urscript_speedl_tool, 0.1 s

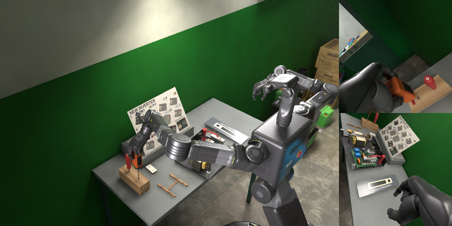R 572 1103 1729, 0 100 0, -100 0 6, 19, tips 15 23 124, 15 71 125, 6 43 74, -10 40 66, -22 39 59. L -180 1119 1222, -2 100 3, 74 0 67, 35, tips 14 -21 124, 23 -71 126, 6 -71 126, -10 -43 56, -22 -42 50. Base. Camera 1375, 0 57 82, 100 1 0

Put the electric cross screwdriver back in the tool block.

speedl(in_tool([0.000, 0.000, 0.000, 0.00, 0.00, 0.00]), a=5) # right
rq_move(205) # right
set_thumb([0.000, 0.000, 0.000]) # right
set_index([0.000, 0.000, 0.000]) # right
set_middle([0.000, 0.000, 0.000]) # right
set_ring([0.000, 0.000, 0.000]) # right
set_little([0.000, 0.000, 0.000]) # right
speedl(in_tool([0.000, 0.000, 0.000, 0.00, 0.00, 0.00]), a=5) # left
rq_move(202) # left
set_thumb([0.000, 0.000, 0.000]) # left
set_index([0.000, 0.000, 0.000]) # left
set_middle([0.000, 0.000, 0.000]) # left
set_ring([0.000, 0.000, 0.000]) # left
set_little([0.000, 0.000, 0.000]) # left
set_base([0.000, 0.000, 0.00])
